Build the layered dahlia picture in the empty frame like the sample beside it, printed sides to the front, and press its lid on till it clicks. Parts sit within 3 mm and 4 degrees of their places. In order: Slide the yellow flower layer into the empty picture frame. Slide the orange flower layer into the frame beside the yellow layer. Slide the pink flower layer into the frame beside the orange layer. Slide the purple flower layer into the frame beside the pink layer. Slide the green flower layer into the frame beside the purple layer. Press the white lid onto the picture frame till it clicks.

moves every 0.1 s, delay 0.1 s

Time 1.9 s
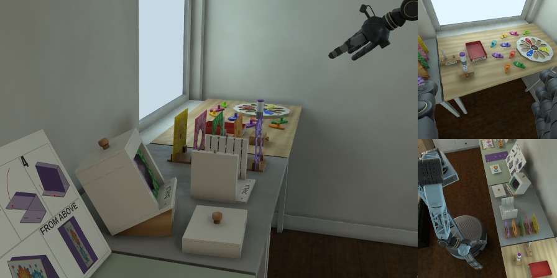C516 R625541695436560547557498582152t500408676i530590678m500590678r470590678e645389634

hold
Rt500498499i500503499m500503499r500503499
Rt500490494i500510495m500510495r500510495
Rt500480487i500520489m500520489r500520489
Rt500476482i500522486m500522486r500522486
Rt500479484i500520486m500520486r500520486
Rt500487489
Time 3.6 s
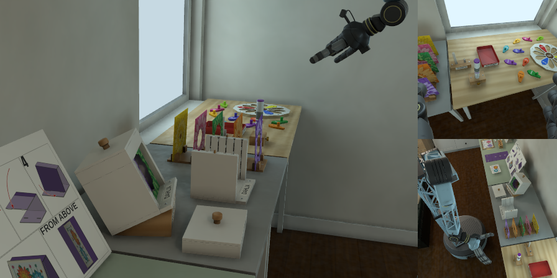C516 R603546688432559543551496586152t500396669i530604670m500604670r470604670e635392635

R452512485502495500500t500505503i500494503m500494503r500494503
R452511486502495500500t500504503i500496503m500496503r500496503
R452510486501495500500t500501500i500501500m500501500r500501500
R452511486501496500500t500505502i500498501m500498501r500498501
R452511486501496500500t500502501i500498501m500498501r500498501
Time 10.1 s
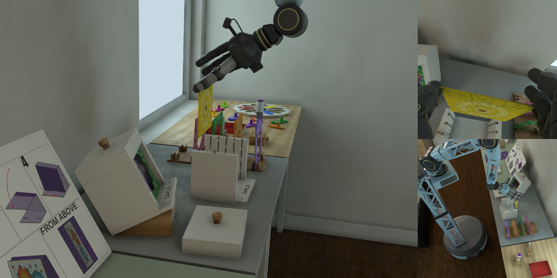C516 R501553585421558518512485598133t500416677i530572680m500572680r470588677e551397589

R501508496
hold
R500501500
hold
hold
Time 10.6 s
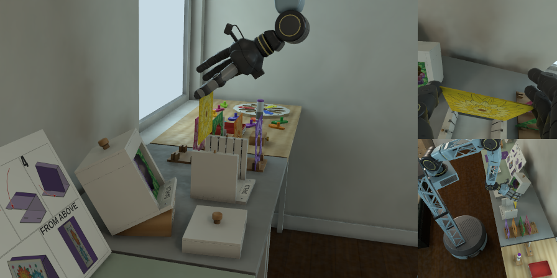C516 R502556583421558518512486598133t500416677i530572680m500572680r470587677e549401589

hold
R501502501
R501504500499499500500
R500506500
R500506500
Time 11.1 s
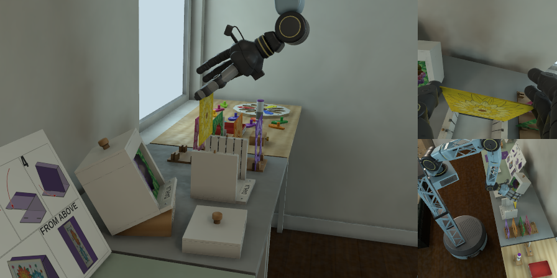C516 R502557583421558517511486598133t500416677i530572680m500572680r470587677e549402590

R500506500
R500505499
R500505500
R500505500
R500505500
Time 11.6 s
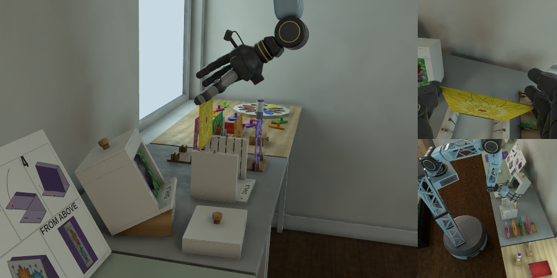C516 R502560583421559517511486598133t500416677i530572680m500572680r470587677e548405591

hold
hold
R501501500
R501509500
R500519500
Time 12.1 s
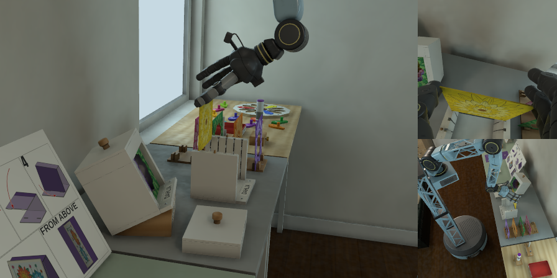C516 R502562583421559517511486598133t500416677i530572680m500572680r470587677e548407591

R500529500
R500536500
R500538500
R500538500e492540502
R500534499e492537498
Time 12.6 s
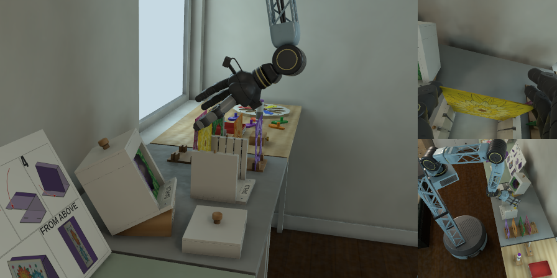C516 R502578583421559517511486598133t500416677i530572680m500572680r470587677e544424594

R501528499t500509502r500484504
R501519500t500503501r500495502
R501512500t500499500r500501500
R500505500i500501500m500501500
Rt500499500i500502500m500502500r500501500
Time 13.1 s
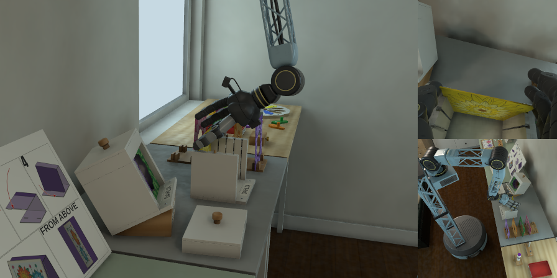C516 R502592583421558517511486598134t500415676i530572680m500572680r470589677e542438594

hold
Rt500497500i500504500m500504500r500503500
Rt500494500i500509500m500509500r500505500
R500500500t500492499i500515498m500515498r500507498
Rt500495499i500513497m500513497r500503499
Rt500497499i500509497m500509497r500500499
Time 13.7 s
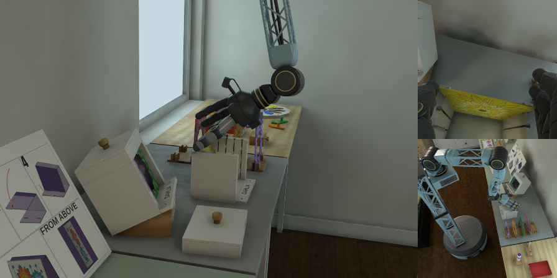C516 R502592583421559517511486598151t500408676i530583680m500583680r470595676e542438594

R500495500r500498501
R500485500i500503499m500503499r500497501
R504478508r500497502
R510476521500500499500r500498501
R517482532
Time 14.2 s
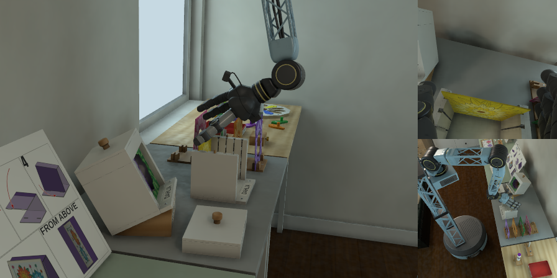C516 R502586585421559517511486598152t500405675i530592677m500592677r470593676e543432595

R520491539499501499500
R522497543499501498500
R522499543
R522499543500500499500e520495520
R522499543500500498500e519495518
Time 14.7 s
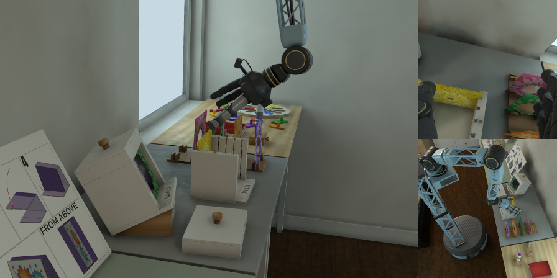C516 R513581606423561517512487598152t500405675i530593677m500593677r470592677e554424606

R522499544e521495519
R523500544e521496519
R523500543500501499500e523496519
R522499542500501498500e522495517
R518501535e518499514
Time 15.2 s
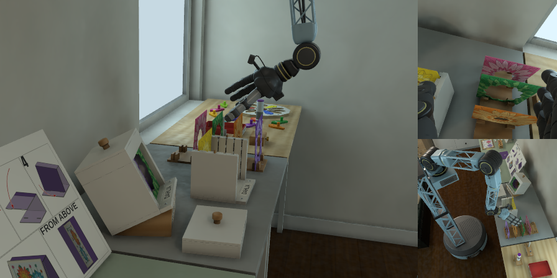C516 R525581630424563517512487598152t500405675i530593677m500593677r470592677e566422617

R512506524500500499500e511505510
R506508512e504508505
R502504504
hold
hold
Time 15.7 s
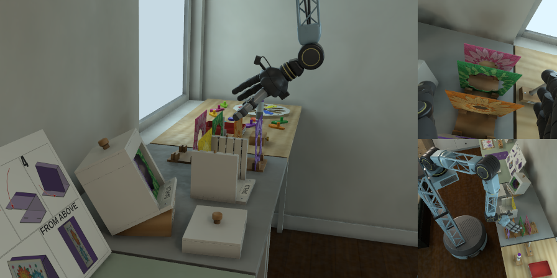C516 R530583641425564517511487599152t500405675i530593677m500593677r470592677e571424622

hold
R496505500
R493511501
R493514501
R496514500t500503501i500498501m500498501r500499501
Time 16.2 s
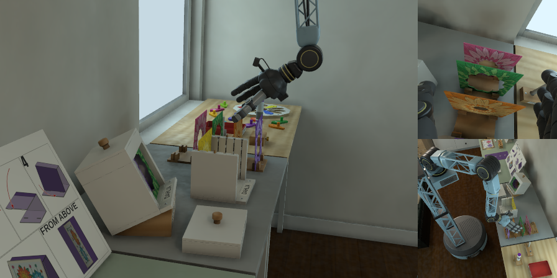C516 R529585641425564517512487598152t500405675i530593677m500593677r470592677e570426622

R499513499t500506501i500494501m500494501r500496501
R499512500500501501500t500509501i500491501m500491501r500492501
R500507500t500510500i500489500m500489500r500489500
R500502500500500500500i500496500m500496500r500493500
Rt500497500i500496500m500496500r500501501
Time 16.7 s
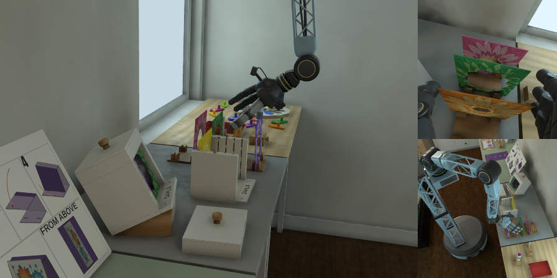C516 R528592642425563518512487598147t500413676i530583678m500583678r470586678e570433623

Rt500501502i500500501m500500501r500495502
R501500500t500508504i500496501m500496501r500491503
R503499499501500502500t500516505i500494502m500494502r500488503
R506499498501500504500t500517505i500493502m500493502
R505496499t500516504r500488503
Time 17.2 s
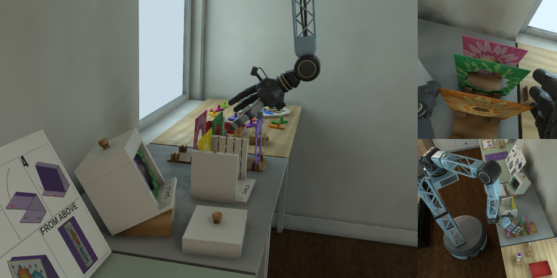C516 R528592641424563518512487598142t500413677i530579679m500579679r470586678e570433623

R502492500t500513503r500486504
R500483500i500498500m500498500r500483504
R499475499t500511502r500481505
R499465497i500498500m500498500
R498459493e498460488
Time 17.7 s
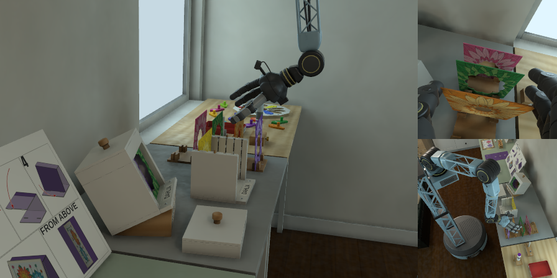C516 R529585641423561518512487598133t500417678i530573681m500573681r470588677e572427623

R495455488t500513502i500498499m500498499r500480504
R492455482
R490460475
R487466468
R484474461
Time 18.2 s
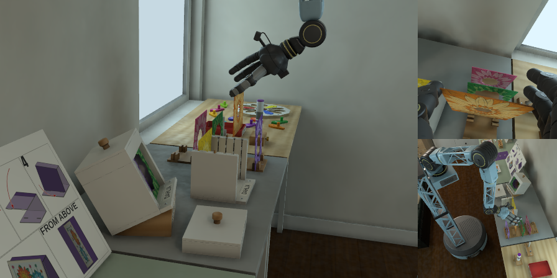C516 R526562633423561518513487598130t500417677i530570680m500570680r470588676e571404615

R482482456
R481489453500500501500r500479505
R480494452e476497474
R480498450e474500472
R480500450e475502472
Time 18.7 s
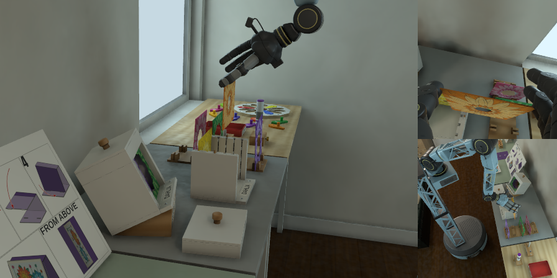C516 R517553609423560519513487598130t500417677i530570680m500570680r470588676e562395601

R482503454e477506476
R485506461e479509480
R488507470e482510483
R491507477
R494506486
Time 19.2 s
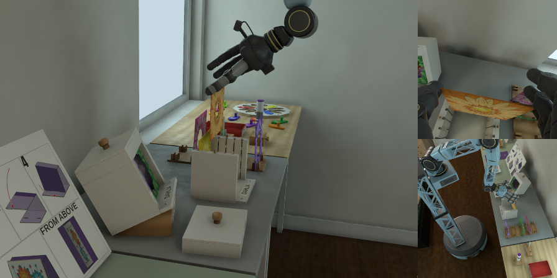C516 R508555586423560519513487598130t500417677i530570680m500570680r470588676e550398588

R497506493t500512502r500478505
hold
R500501499
hold
hold
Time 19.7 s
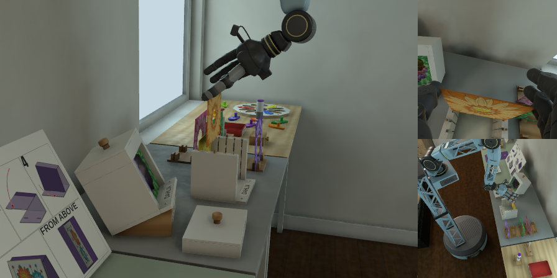C516 R507557582422560518513487598131t500416676i530570680m500570680r470587676e547401586

hold
R501502501500499500500
R501504501500498500500
R501505501
R500505500
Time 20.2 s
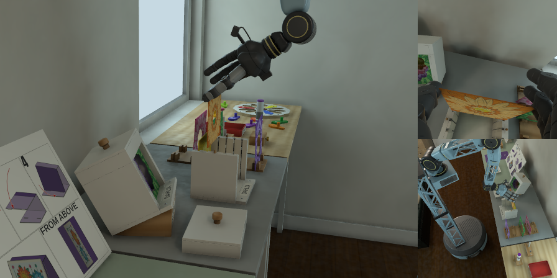C516 R507558582422560518512487598131t500416676i530570680m500570680r470587676e547402587

R500505500
R501505500
R501504500
R500504500
hold
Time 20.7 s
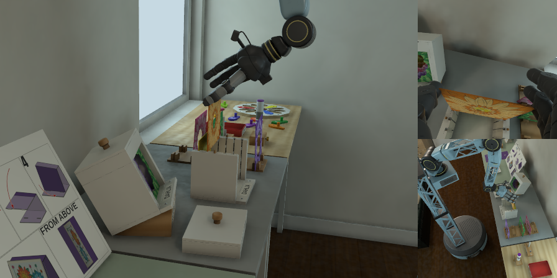C516 R507561582422560517511487598131t500416676i530570680m500570680r470587676e546405588

hold
Rt500512503r500478505
hold
R500501500
R500509500
R500519500
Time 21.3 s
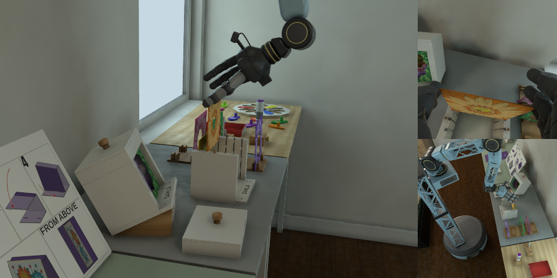C516 R507561582422560517511487598131t500416676i530570680m500570680r470587676e546406588

R500529500
R500536500
R500539500
R501538500
R501534500e493536500
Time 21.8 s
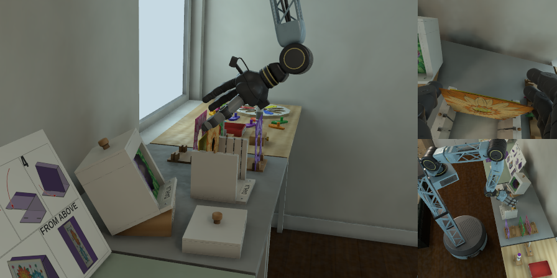C516 R507580582422560517511487598131t500416676i530570680m500570680r470587676e542423591

R501528500t500509502r500483504
R500520500t500503501r500494502
R500512500t500499500r500501500
R500505500i500501500m500501500
Ri500502500m500502500r500501500
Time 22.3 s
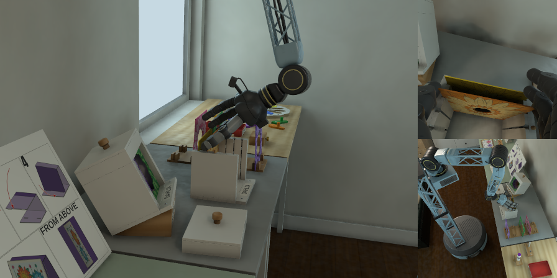C516 R507592582422560517511487598133t500414675i530570680m500571680r470588676e540437591

Rt500499500m500502500r500501500
Rt500497500i500504500m500504500r500503500
Rt500497501i500510500m500508500r500501502
Rt500495501i500515499m500519498r500505500
Rt500493499i500515498m500521497r500505499
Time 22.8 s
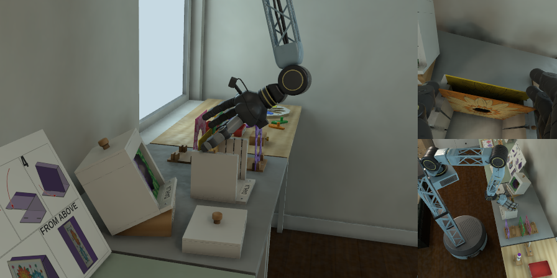C516 R507592582422560517511486598143t500411675i530578680m500577680r470592676e540438591

Rt500496499i500511498m500516496r500503499
R500498500t500497499m500504499r500501500
R500490500t500499500i500503499m500498500r500498501
R500481503500500501500r500497502
R499477516
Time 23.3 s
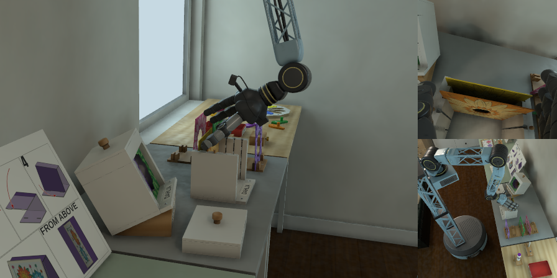C516 R507589582422560517511487598152t500405675i530592678m500593677r470595676e540436591

R498478531
R496486542500500501500
R495494548e515492517
R495499550500500501500
R495499549
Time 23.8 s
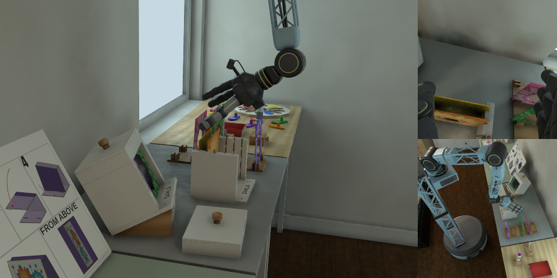C516 R505581602421559517512487598152t500405675i530592677m500592677r470593677e547426598

R496499550501500501500
R495498550
R495498549
R496498549500501501500e513502514
R496499549
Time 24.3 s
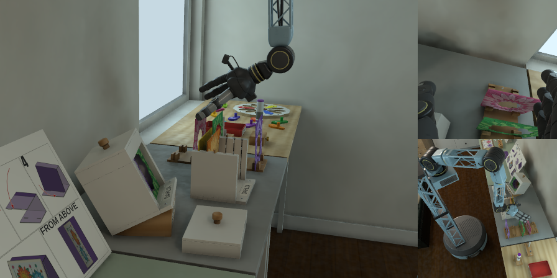C516 R501581630420558517512486598152t500405675i530592677m500592677r470593677e556425609

R496500546
R497504534
R499507521
R499505508
hold
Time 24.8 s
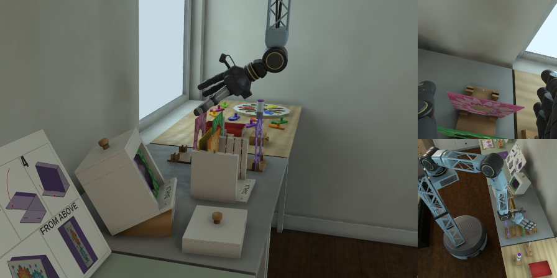C516 R500582648420557518512487598152t500405675i530592677m500592677r470593677e562429615

hold
R500500500
R499501500
R497506500501500501500
R495511500501501501500
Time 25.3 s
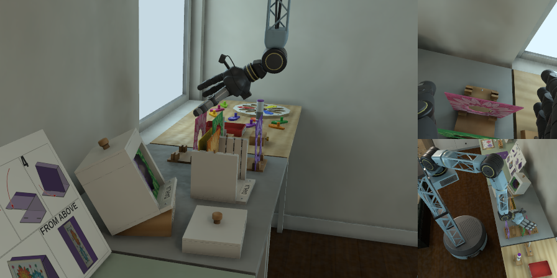C516 R499583649420557518512486598152t500405675i530592677m500592677r470593677e562429616

R495515501
R496514501t500503501i500498501m500499501r500496501
R499514500t500506501i500494501m500495501r500493501
R500511500t500509501i500491501m500492501r500490501
R500507499t500510500i500489500m500489501r500490500
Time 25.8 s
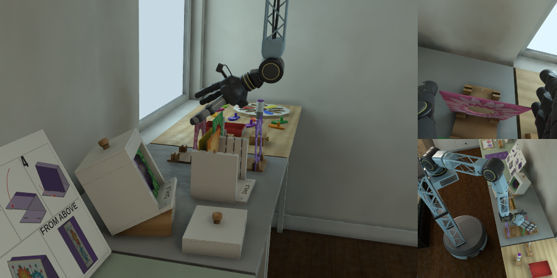C516 R497590649419556519513486598152t500408676i530590678m500591678r470589678e561437616

Rt500504500i500496500m500495500r500501500
R500500500t500497500i500496500m500496500
Rt500500501i500501500m500501500r500496501
Rt500507503i500497501m500498501r500492502
Rt500514504i500494501m500495501r500489502
